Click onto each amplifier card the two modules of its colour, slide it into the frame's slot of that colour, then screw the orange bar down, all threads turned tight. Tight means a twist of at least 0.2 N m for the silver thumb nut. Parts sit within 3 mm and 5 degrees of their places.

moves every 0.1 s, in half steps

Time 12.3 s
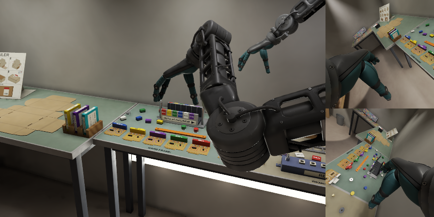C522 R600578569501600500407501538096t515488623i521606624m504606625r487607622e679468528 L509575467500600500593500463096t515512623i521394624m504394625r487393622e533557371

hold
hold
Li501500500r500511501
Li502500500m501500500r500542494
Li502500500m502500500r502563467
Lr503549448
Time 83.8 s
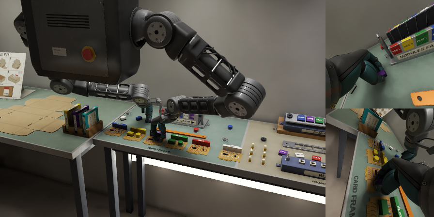C522 R494654549499600501435499576014t516531624i525559625m507561625r490543556e561573464 L479654603501600510491510401014t515466624i523437625m506437625r490457556e387592572

R501514495t501516495i498493498m499492497 L499496498
R499506498t500499500i500499500m500499500 L499494498
R500504500t500498500i500502500m500502500 L499494498
R502498499t500497500i500504500m500504500
R502480496t500492500i501512500m500510500r500499502
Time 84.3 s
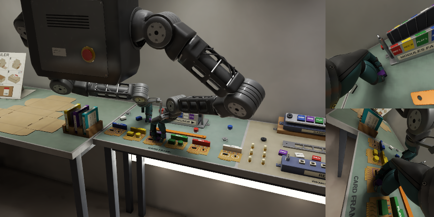C522 R494654549500600499435500576020t515528624i525562625m506564625r490543556e561574465 L479653602501600510491510401014t515466624i523437625m506437625r490457556e386592572

R503460498t500491500i500513500m500511500r500499505
R521458499t500495500i499508500m500506500r500499505 L501500502
R543470502i498502500r500499506
R573480505i499499500r500499505
R593484506r500499504
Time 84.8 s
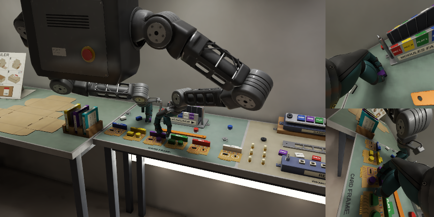C522 R502646549500600499435500576037t515521624i524573625m506573625r490541564e567565464 L479653603501600510491510401014t515466624i523437625m506437625r490457556e386592572

R606486513
R606490517
R604492521
R603494524 L499496498
R603496531 L501480486500504500500
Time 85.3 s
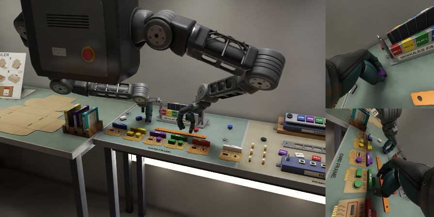C522 R528644553500600499435500576037t515521624i524572625m506573625r490540566e574550465 L479653602501600510491510401014t515466624i523437625m506437625r490457556e386592572

R602498534 L503462470500508500500e494496509
R598498538 L506454440501510502500e493498504
R597498539 L508456413503512501500e498504492
R598498546 L510468393502516499500t501481493e502512480
R596502547 L511480388502516499500e506516475
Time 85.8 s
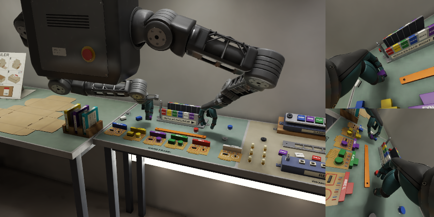C522 R554643563500600499435500576037t515521624i524572625m506573625r490540566e574552468 L481643586502599511482511402014t515466624i523437625m506437625r490457556e385593571

R592504554 L509490389501516502500e513518471
R591504557 L510496386501516502500e518518468
R588506559 L511510388500516500500e519518465
R582510562 L511522395502514499500e519518462
R566516554501500497500 L508536420502514499500e513514468
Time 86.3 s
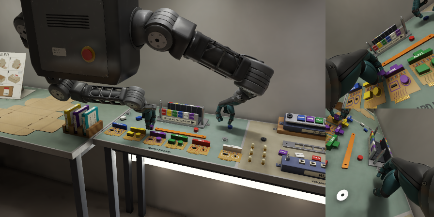C522 R576645577499600499435500576037t515521624i524572625m506573625r490540566e571562483 L483644558504599512469512406014t514466624i523437625m506437625r490457556e389597563

R548518541 L504540449500512500500e506510480
R525514522 L502530476500508500500
hold
hold
hold
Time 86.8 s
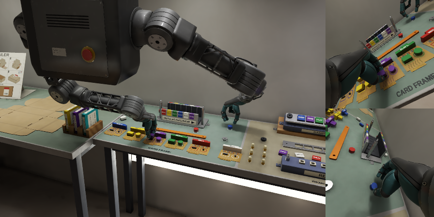C522 R583647583500600499435501576037t515521624i524572625m506573625r490540566e569566491 L484650551504599512463513408014t514466624i523437625m506437625r490457556e390599560

hold
R501522497t500504500i500495500m500496500 L500504504
R502540496 L501508506500502500500
R501544497i500495500m500496500 L501512509
R500528500t499503500i500495500m500496500 L499514510
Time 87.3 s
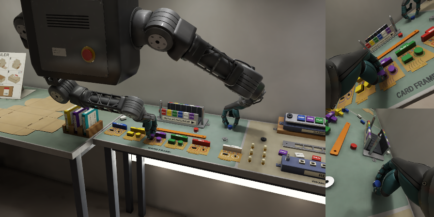C522 R583653582500600499435501576029t516524624i524567625m506569625r490540566e567568493 L484651552504599512462513408014t514466624i523437625m506437625r490457556e390598560

R500512500500500500500i500495500m500496500 L500512512
Rt500503500i500495500m500496500 L499510510
Rt500503500i500495500m500496500 L499508505
Rt500503500i500495500m500496500
Rt500499501i499494500m500496501 L498506501
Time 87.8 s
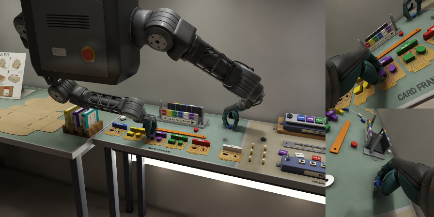C522 R583654582500600499435501576019t515527624i524560626m506563625r490540566e566569493 L484653554505599512462513408014t514466624i523438625m506437625r490457556e389598561

Rt501500500i499499499m500501500
Rt501509498i499497499m500498499r500500499
R500502500t502518495i499494498m500494497r500500497
Rt501515496m500494497
Ri498491497m499493497r500500497 Lt504472489i498514495m500513495
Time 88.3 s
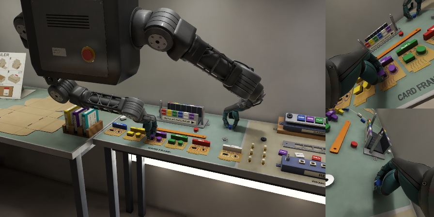C522 R583655582500600499435501576017t515529624i524559626m507562625r490540563e566569493 L484653554505599512462513408014t514466624i523438625m506437625r490457556e389598561

Rt501514496r500500497 L498506501t504468486i498516494m500515494
L498510501t504468485
Rt501515496r500500497 L497512499m499515493
L495516499499500503500m498516493
Rt501516496i499491497r500501497 L491522501498500504500
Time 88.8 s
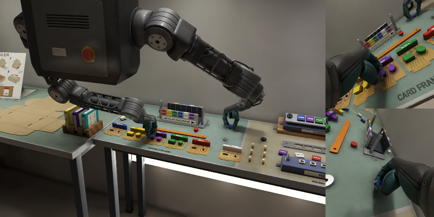C522 R583655582500600499435501576016t515529624i523559626m506561625r490540559e566569493 L484653554505599512462513408013t514465624i524438625m506437625r490457556e389598561

Rm500493497 L488528500495500503500
Rt502517495m500492497 L484536500493500504500t505468485
Rr500501499 L484536500
Ri498491497
Rt502517495r500501499
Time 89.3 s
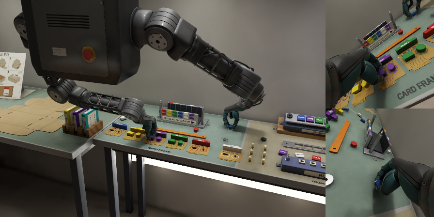C522 R583655582500600499435501576016t515529624i524558626m506561625r490542556e566569493 L484655554505599510462511408012t514465624i524437625m505437625r490457556e388599560

hold
Rt502518494m500491496
Rt502519494i498490496 L488528500t503475490i498513496m500512495
R497496499 L494516501t501491498i499504499m500504499
R496490498 L501506502t500501500i500499500m500499500
R485480488 L502502503t500503500i500497500m500497500
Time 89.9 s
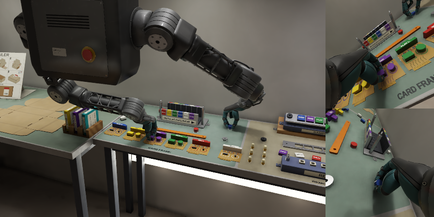C522 R583654582500600499435501576016t515529624i525558625m506561625r490543556e567569493 L484654554504600509462510408015t514466624i524436625m505437625r490457556e389599560

R469472477 L502498503t500505500i500495500m500495500e507494507
R442468463 L499480503t501511500i500492500m500490500r500502504
R420470453e525456426 L498460504t501509500i500493500m501490500r500503506
R402476447e523452430 L486454511i500498500m501494500r500502508
R399482449499502503500e518454442 L470460523i500501500m501501500
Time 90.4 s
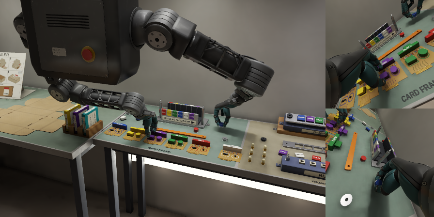C522 R568647573501600499435501576016t515529624i525558625m506561625r490543556e572560477 L483648555503600509462509408035t515477624i524427625m506425625r490460562e388597563

R394486457 L448464541498504501500i500502500m500504500r500500504
R394488461 L432462553498506501500
R392490465500500500500 L424462560498508501500e413462549
R391490468500502500500 L423464561498508501500
R392492472 L424464563498510501500
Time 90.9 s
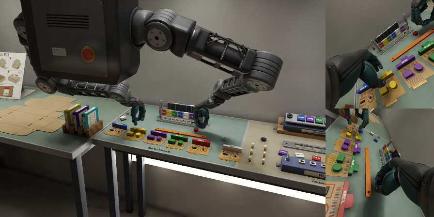C522 R541643563501600499436501577016t515529624i525558625m506561625r490543556e574553469 L467639568503600507457508410033t515477624i524429625m506429625r490460566e370590573

R389494476 L423466561498510501500
R390496481 L421468562499508503500e406438530
R387496484 L421468562499508503500
R391496490500502500500 L422468564497508502500
R388498493 L421470562497510502500
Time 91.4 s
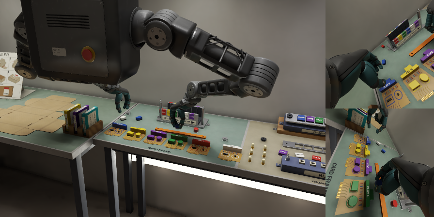C522 R513642558500600499437501578016t515529624i525558625m506561625r490543556e571560469 L448630583502600505451505413033t515477624i524429625m506429625r490460566e346575579

R387500496500502500500 L421472562498510501500
R388500501500502500500 L420472561498508501500e415412491
R388500505 L421472562498508501500
R389502509500502500500 L421472562498508501500
R389504514 L421472562497510502500
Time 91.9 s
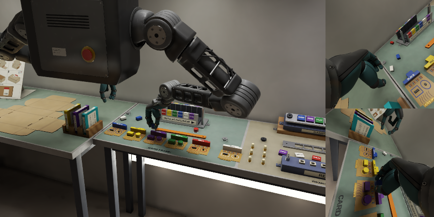C522 R485642559500600499438501579016t515529624i525558625m506561625r490543556e559579474 L428623599501600503444503417033t515477624i524429625m506429625r490460566e325553576

R390508516500502500500 L421472562497510502500
R391508522 L420474565498508501500
R392512526500502500500 L420476565498508501500
R393514532 L419480563498508501500
R399520534 L421482562498508501500
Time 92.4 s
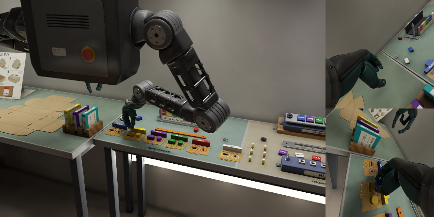C522 R457644565500600499439501579016t515529624i525558625m506561625r490543556e538596484 L408616615501600501438501422033t515477624i524429625m506429625r490460566e313535567

R420526530 L434492552498508501500
R445528522 L451498539498506501500
R475520513 L475504520
hold
hold
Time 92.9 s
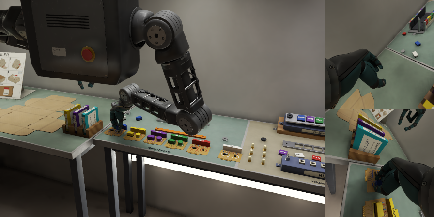C522 R445649570500600499439501579016t515529624i525558625m506561625r490543556e527601490 L397615623500600500435500424033t515477624i524429625m506429625r490460566e310530563

L502500499
R500500500500502500500
hold
hold
hold
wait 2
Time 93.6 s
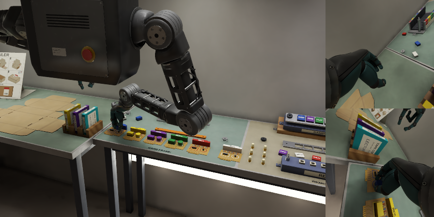C522 R445649570500600499440501580016t515529624i525558625m506561625r490543556e526601490 L397615623500600500435500424033t515477624i524429625m506429625r490460566e310530563

L502502499
hold
hold
hold
R499504503
R500508507501500502500t503520494
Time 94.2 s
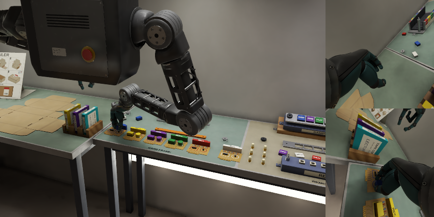C522 R445650570500600499440501580016t515529624i525558625m506561625r490543556e526601490 L397615623500600500435500424033t515477624i524429625m506429625r490460566e310530563

R499510510
R499512510
R498510508
R500510507
R500508504
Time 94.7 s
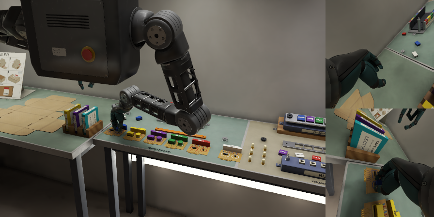C522 R444652572500600500440500580015t515529624i525558625m506561625r490543556e525601491 L397615623500600500435500424033t515477624i524429625m506429625r490460566e310530563

hold
R502506499
hold
hold
R502506499t503528489i496486495m499487495
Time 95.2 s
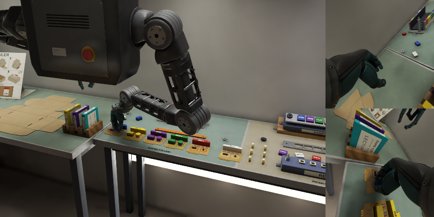C522 R444652572499600500440500580015t515529624i525558625m506561625r490543556e525601491 L397615623500600500435500424033t515477624i524429625m506429625r490460566e310530563

R502508499t503531487i496485494m499486494
R502510499t503532487i496483494m499485494
R503514498i497483493
R504520495m500485493
R507524493
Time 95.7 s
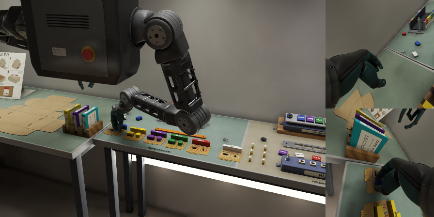C522 R444653573499600500440499580014t515530624i525557625m506561625r490543556e525601491 L397615623500600500435500424033t515477624i524429625m506429625r490460566e310530563

R510530489 L499500498
R512532488
R512532488
hold
R508526490
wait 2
R506516494t501516495i498492497m499492497 L510496496
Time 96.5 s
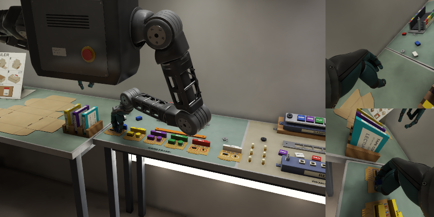C522 R445654572499600501440498580014t515530624i525557625m507561625r490543556e526601490 L397615623500600500435500424033t515477624i524429625m506429625r490460566e310530563

R502508496t500501500i500499500m500499500 L520496495
R502504496t500498500i500502500m500502500 L534500494500494500500
R504500495t500496500i500504500m500504500 L540506492500486500500
R504482495t500491500i500513500m500510500r500499502 L546510491502480499500
R503460498t500491500i499515499m500511500r500499505 L546514491503476501500
